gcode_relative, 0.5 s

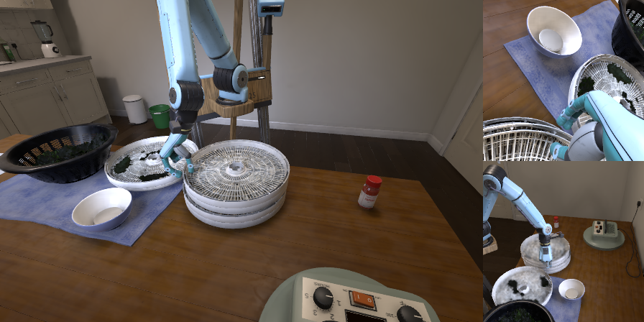R 533 -405 95, 18 27 -95, -48 -82 -32, 26, tips 14 26 124, 21 67 125, 7 67 125, -10 41 61, -22 40 56. Camera 1125 -535 500, -73 42 -54, 51 86 -2

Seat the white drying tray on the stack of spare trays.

G91 G1 X-6.1 Y-10.0 Z77.5 A-1.6 B1.8 C0.2 S39.6
M100 (thumb) 0.3 -5.9 0.0
M100 (index) 2.2 6.0 0.1
M100 (middle) 0.0 6.4 0.1
M100 (ring) 0.1 0.0 3.6
M100 (little) -0.2 0.1 1.4
